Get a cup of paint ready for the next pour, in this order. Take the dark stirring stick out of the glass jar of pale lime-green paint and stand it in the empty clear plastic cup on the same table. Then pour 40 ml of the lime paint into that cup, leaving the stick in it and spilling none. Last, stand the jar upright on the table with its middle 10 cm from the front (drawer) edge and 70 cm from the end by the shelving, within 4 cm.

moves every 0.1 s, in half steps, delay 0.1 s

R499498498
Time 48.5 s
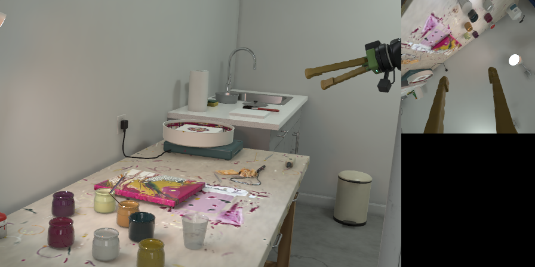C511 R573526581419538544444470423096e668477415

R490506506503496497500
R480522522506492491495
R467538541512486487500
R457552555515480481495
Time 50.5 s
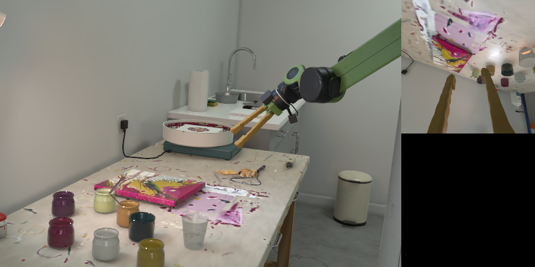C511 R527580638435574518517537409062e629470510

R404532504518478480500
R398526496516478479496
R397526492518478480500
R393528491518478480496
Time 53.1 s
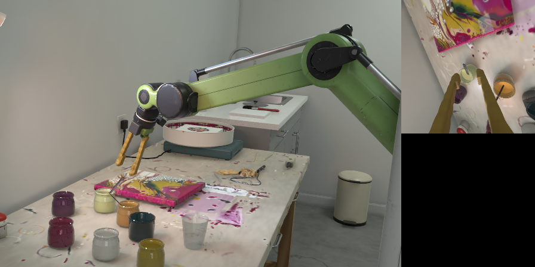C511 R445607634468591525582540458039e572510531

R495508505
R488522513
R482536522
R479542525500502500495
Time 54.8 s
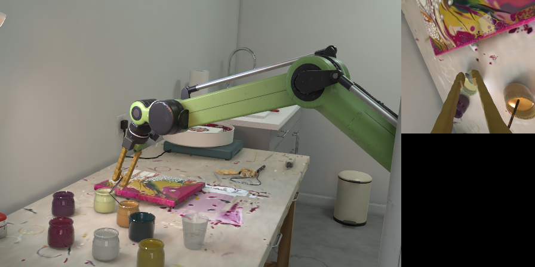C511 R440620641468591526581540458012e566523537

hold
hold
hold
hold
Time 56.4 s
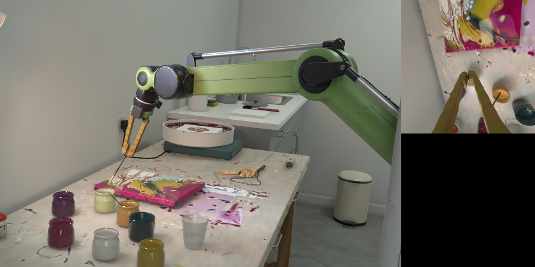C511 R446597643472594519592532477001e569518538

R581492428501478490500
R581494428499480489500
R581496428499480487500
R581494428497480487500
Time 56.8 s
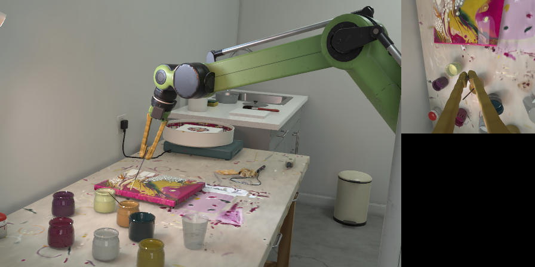C511 R463595628474595517596527491001e581500528

R581494428497480487500
R581494428499480489500
R581494426499478489500
R581494426499478489500
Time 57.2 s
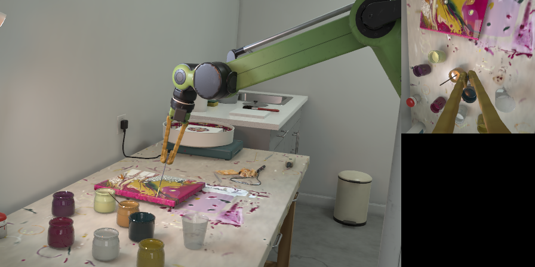C511 R480595614479597513598521506001e593487518

R581496428499480487500
R580496430499480487500
R567496441499484489500
R549496455498488493500
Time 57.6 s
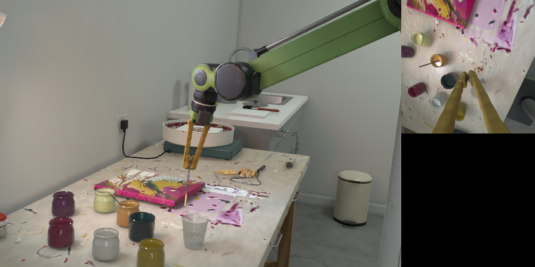C511 R497594600484598511597514521001e604477508

R526498474
R507498489499498498500
R499498498
hold
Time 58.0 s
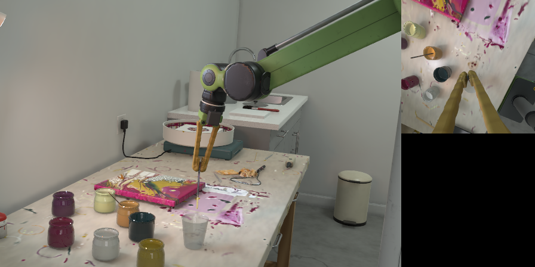C511 R502594595486599509596512524001e609474505

hold
hold
hold
R498520491500496500500
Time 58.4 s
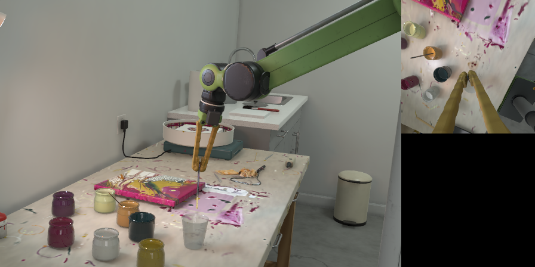C511 R502594595486599509596511524001e608474505

R496542484501492504500
R493566480500490506500
R494576476500488506500
R494574476498490506500
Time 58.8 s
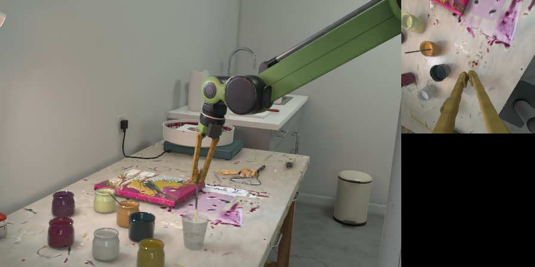C511 R501604592482598509594514529001e607475506

R498560477499494504500
R500544484
R499530489500500500524
R500512494
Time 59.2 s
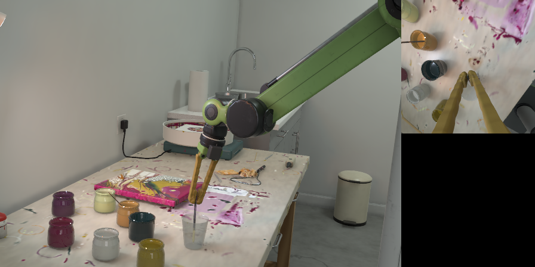C511 R501616589480598508593517533001e603477508

hold
hold
hold
hold
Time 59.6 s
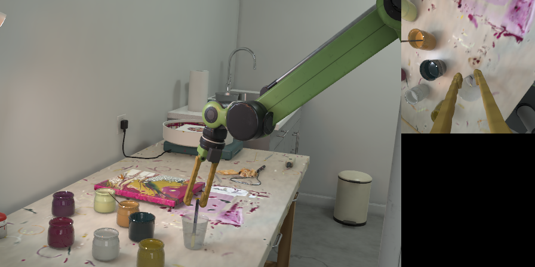C511 R501617588480598508593517533030e602478509

hold
hold
hold
hold
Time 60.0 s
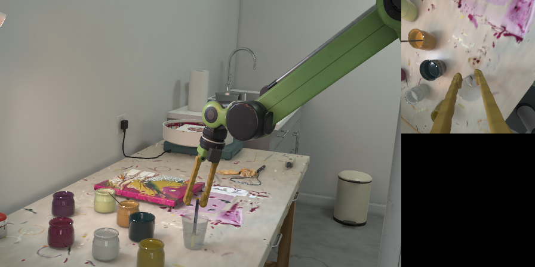C511 R501617588480598508593517533030e602478509

hold
hold
hold
hold
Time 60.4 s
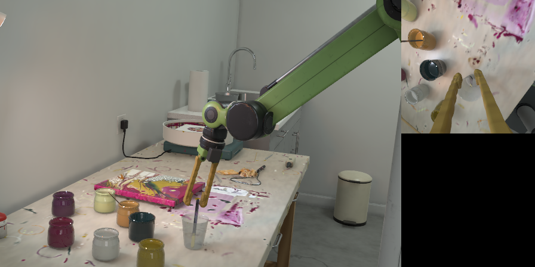C511 R501617588480598508593517533030e602478509

hold
hold
R499480498500498500509
R496462501502494501520
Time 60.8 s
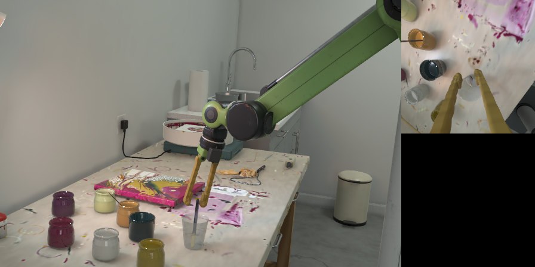C511 R501617588480598508593517533030e602478509

R478458513506490500500
R456470528510486501529
R431488542512484501500
R418502551512480503525
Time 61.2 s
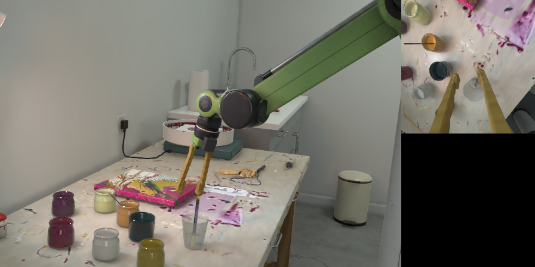C511 R495610593479597510590515541047e603477508

R409512557514480504500
R409512557514480502516
R409510555516480502500
R409512557515478504513
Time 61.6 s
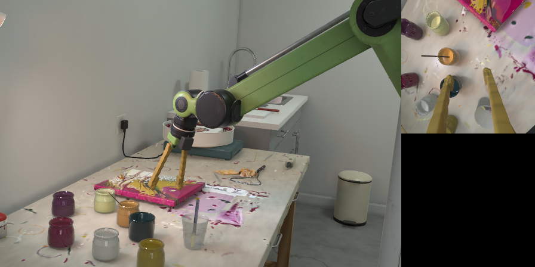C511 R476611604476596516583511555076e591486515

R411510557514478504500
R411510557514480504513
R409512557515480504500
R413510556515480504506
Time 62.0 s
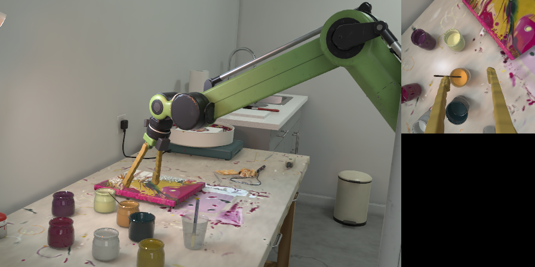C511 R457614617472594520573507568093e579498523

R415514554514480504500
R423520548514482504500
R438518538511486505500
R456514526509488504500
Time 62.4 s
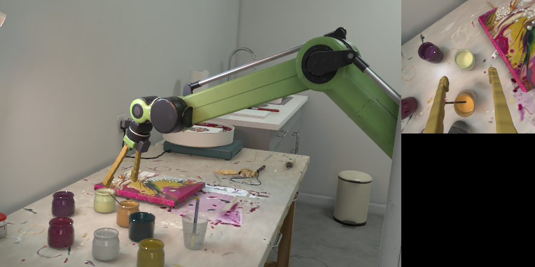C511 R440618628468591525563501578095e569512530

R478506515
hold
hold
hold
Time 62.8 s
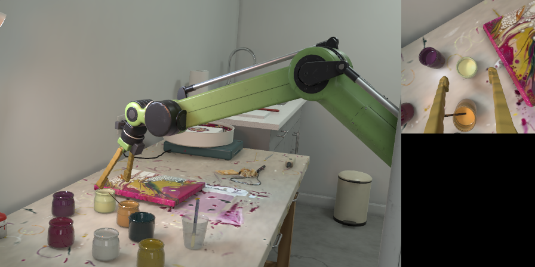C511 R436619631465590526560500580095e565518532

R491516502
R483534508
R476554514
R473560516500500500495
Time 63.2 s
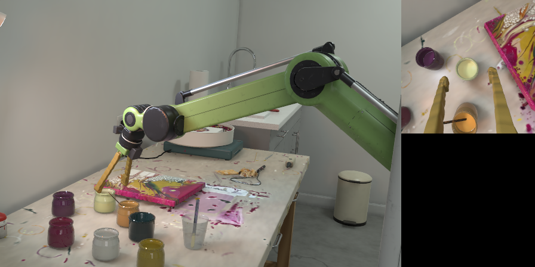C511 R434624632465590526560500580095e564521533

R473558516
R478550513500500500490
R485534509
R490524506
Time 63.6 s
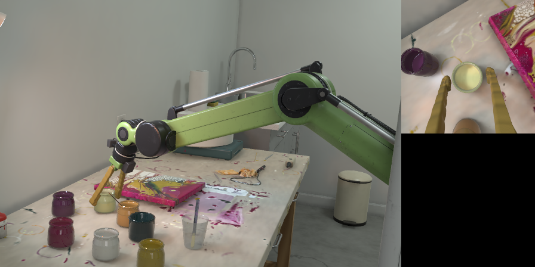C511 R429636635465590526560500580085e559533537

R496510501
hold
hold
R501498498500500500469
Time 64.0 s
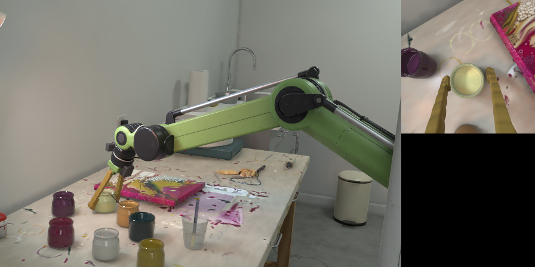C511 R428638636465590526560500580085e557536538

hold
hold
hold
hold
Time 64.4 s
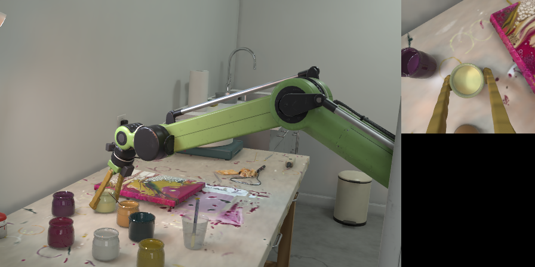C511 R428638636465590525560500580071e557536538

hold
hold
hold
hold
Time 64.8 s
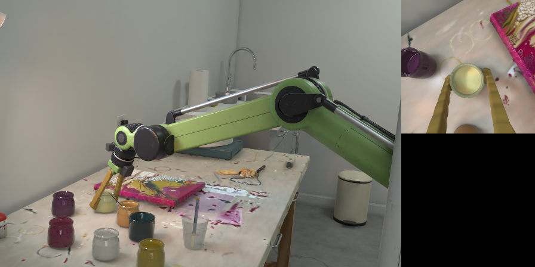C511 R428638636465590526560500580070e557536538

hold
R501484498
R503468497500502500500
R515450481500510500500
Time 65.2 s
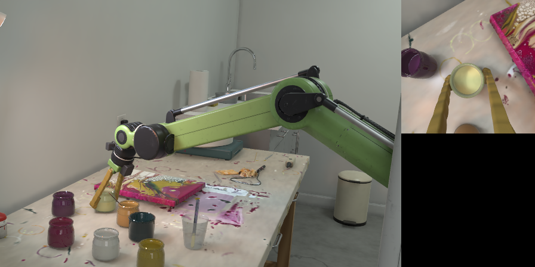C511 R428636636465590525560500580070e558535538

R529440466502520501500
R546436450502530499500
R554438442501536498500
R558440437499540498500
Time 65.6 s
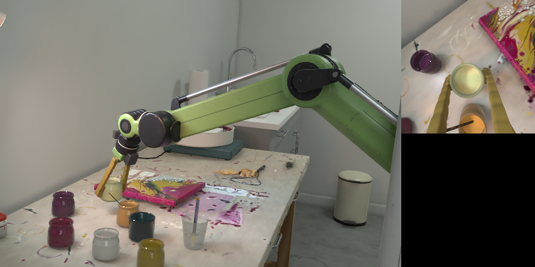C511 R435625629470590532572500569070e562522532

R560440435498540499500
R561450433496540499500
R566458430495538497500
R572474424488536497500
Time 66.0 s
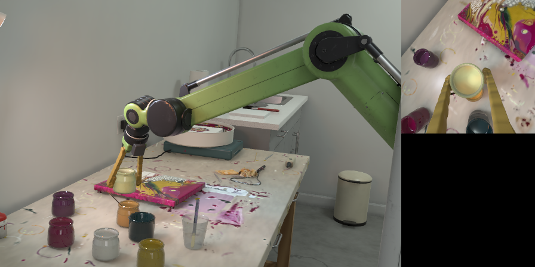C511 R448614616479590537589501546070e570505521

R576490416482534497500
R580498416478536496500
R579500413476534496500
R579500413476534496500
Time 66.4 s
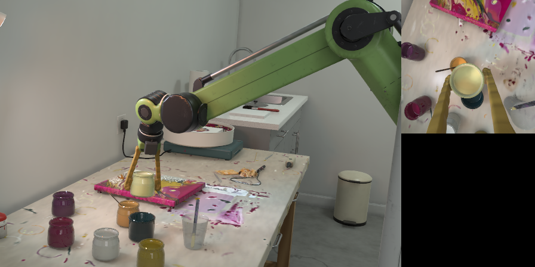C511 R464612599489595530597504522070e578493513

R579500411476534496500
R579498411476534496500
R577500411476534496500
R579498411476534496500
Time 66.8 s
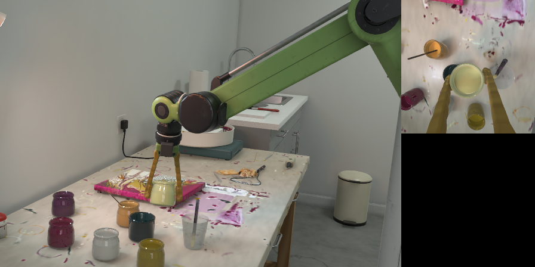C511 R481612581496598517600504498070e587485507

R576500414476532498500
R562502427473526499500
R544506443471520501500
R522512464466512504500
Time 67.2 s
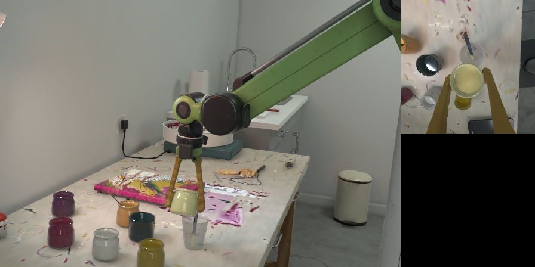C511 R496613566498600501597502476070e597478502

R507516481463504507500
R498514493466500510500
R495510495473500507500
hold
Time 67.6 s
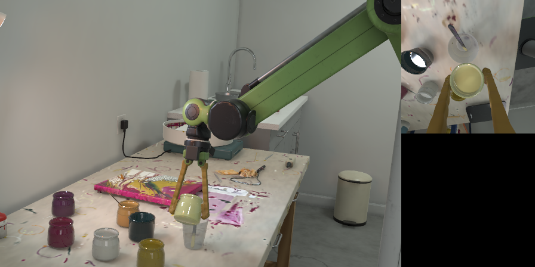C511 R497616562493597478596501473070e597480507

hold
hold
R502498494491500504500
R503500490480500505500
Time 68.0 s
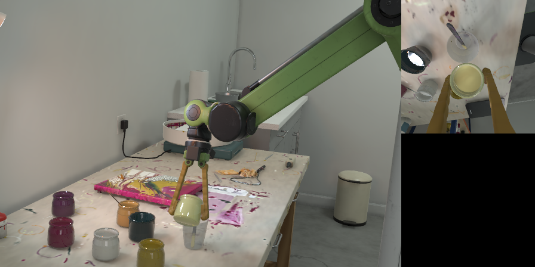C511 R497617562492596473596500473070e596481509

R502498492473500507500
R499496496471498507500
R499494496471498509500
R499496498473500507500
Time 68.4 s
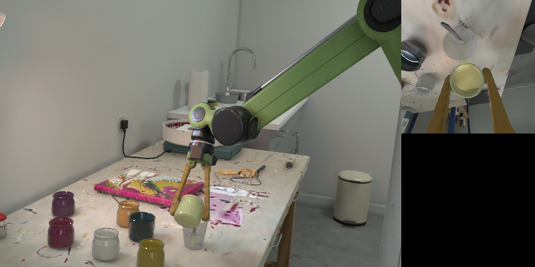C511 R498617560488589456596500473070e595483514

R499494498476500506500
R498494499476500506500
R501494498480500505500
R501496498484500504500
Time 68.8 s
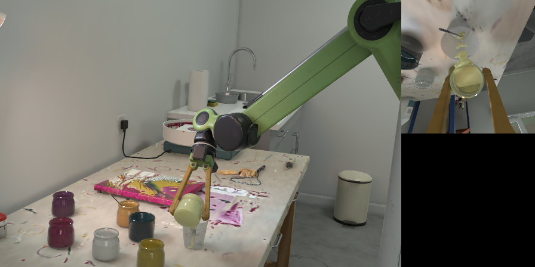C511 R497616560483579441596500473070e593488521

R501496498487500503500
R500496500489500503500
R498496499491500504500
R499496498493500502500
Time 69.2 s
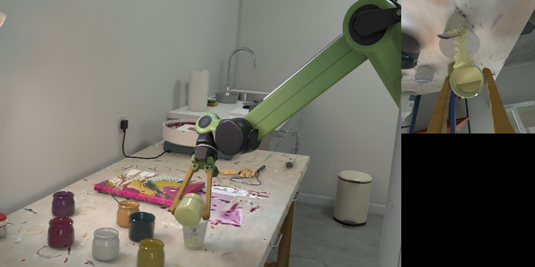C511 R498615560481573434596500473070e591490525

R501496498494500500500
R501496498494500500500
R500498500496500501500
R498498499496500501500
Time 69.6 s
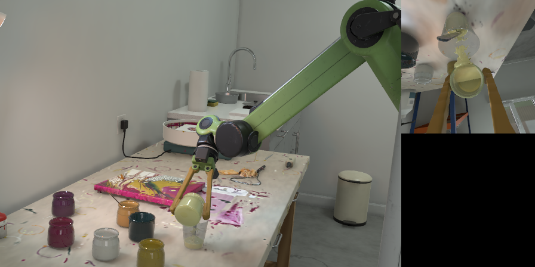C511 R498615560481569431596500473070e591492526

hold
R501498498498500501500
hold
R501498498500500500500
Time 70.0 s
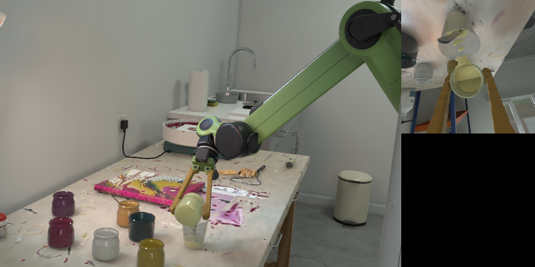C511 R498615560480568429596500473070e590492527

R499500498509500496500
R499502498518500494500
R499502496522500495500
R499502498520500495500
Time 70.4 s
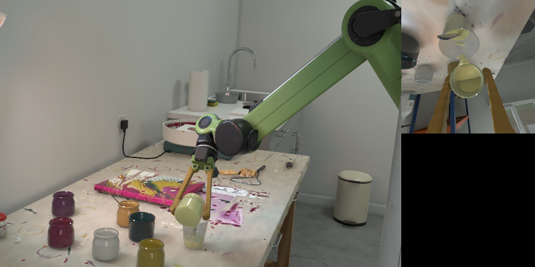C511 R498615560482573435596500473070e591491525

R499500498513500497500
hold
hold
hold
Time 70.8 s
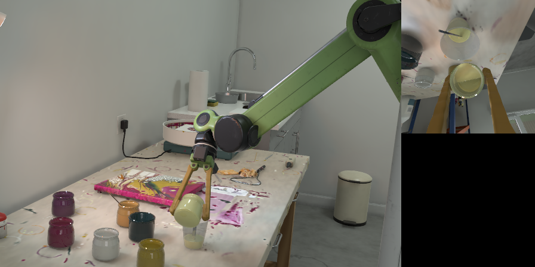C511 R497616560483578440596500473070e592488522

hold
hold
hold
hold
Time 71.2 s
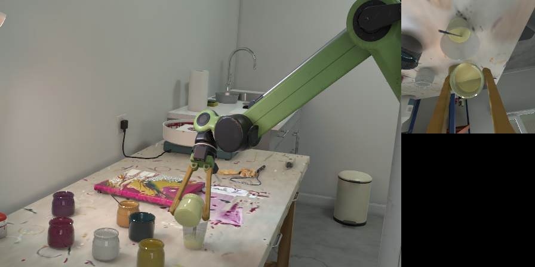C511 R497616560483578440596501473070e592488522

hold
hold
hold
hold
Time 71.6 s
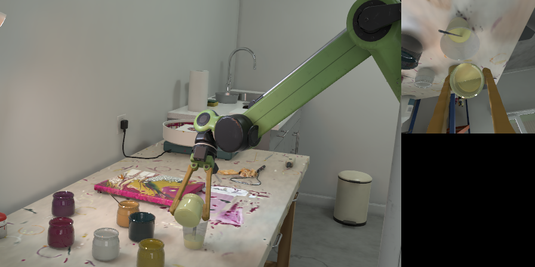C511 R497616560483578440596501473070e592488522

hold
hold
R501498498502500499500
R499500498509500496500
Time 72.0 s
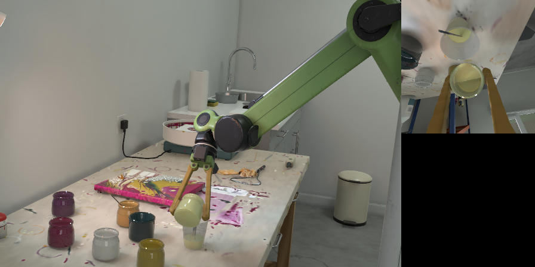C511 R497616560483579440596500473070e592488522

R499500498516500496500
R499502498525500492500
R501502498534500490500
R500502500538500489500
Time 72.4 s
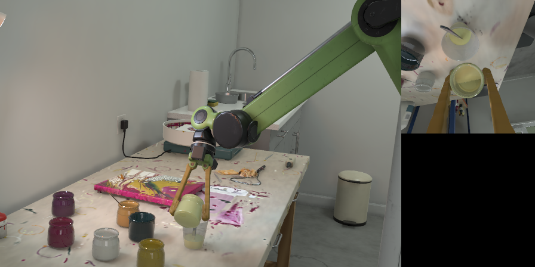C511 R497617560487586451596500473070e593486518

R501496502538500489500
R501484504538500489500
R501472504540500490500
R501468504540500490500
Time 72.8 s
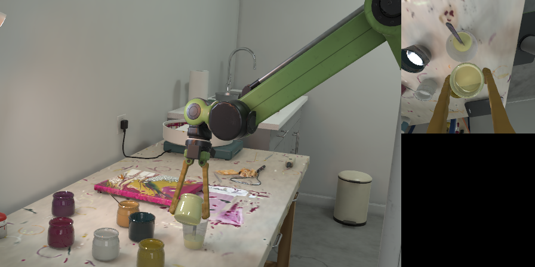C511 R498615561494597476596500473070e596481509

R504468509537500491500
R511472520533492494500
R522480533530484495500
R535490548525476498500
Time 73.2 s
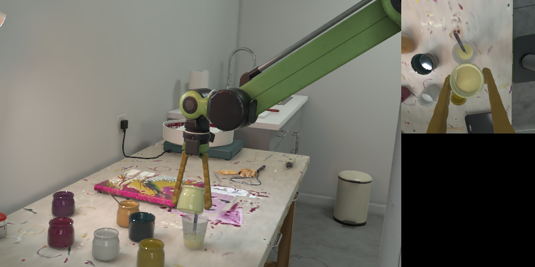C511 R500609565499600502597501477070e601476500

R543496557522470502500
R549498565520466501500
R547496564520466501500
R547496564520466501500
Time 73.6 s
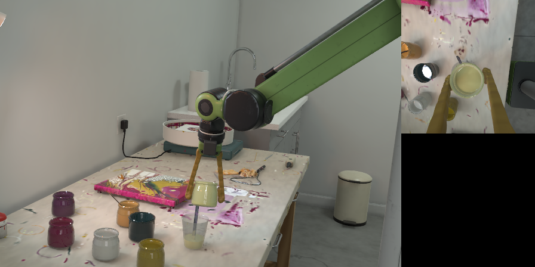C511 R509609577496599517600504499070e607473499

R547498564520468501500
R547506564520468501500
R547518566518470501500
R547536564514476502500
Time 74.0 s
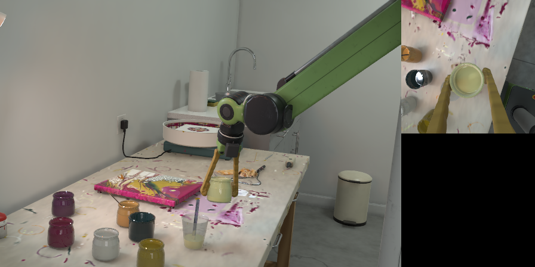C511 R518610592489595528597504523070e613471499

R549552565512480501500
R549562567512482501500
R549564567512482501500
R548564562511484499500
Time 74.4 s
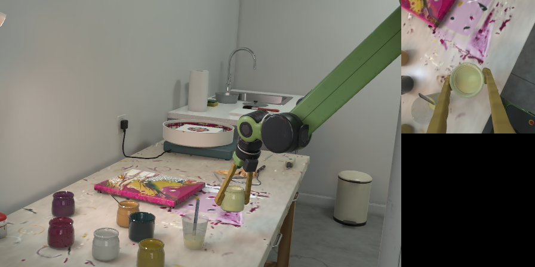C511 R529621606483592535592503538070e612473506

R544564555509486498500
R528560536506490500500
R512550516
R503534503502498499500
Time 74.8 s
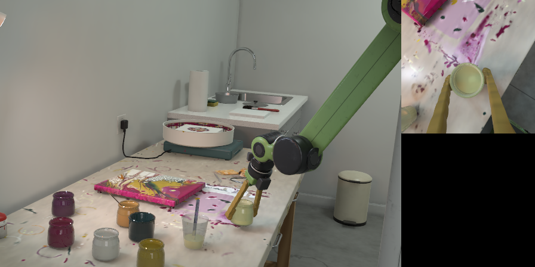C511 R536635616479590538588501547070e609479518

R501520498
R499508496
hold
hold
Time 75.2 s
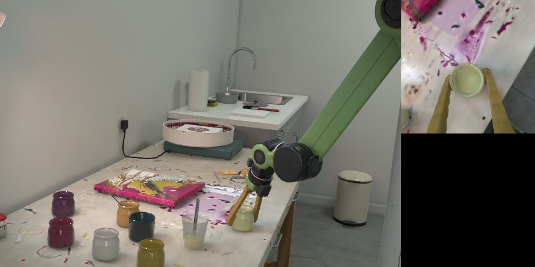C511 R536638616479590538588500547070e607481521

hold
hold
hold
hold
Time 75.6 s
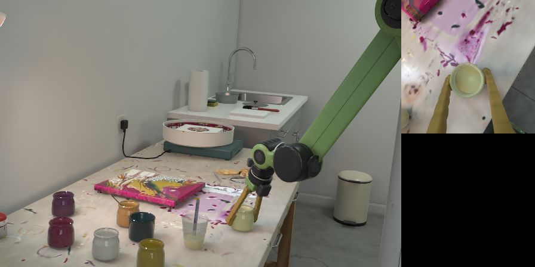C511 R536638616479590538588500547070e607481521

hold
hold
hold
hold
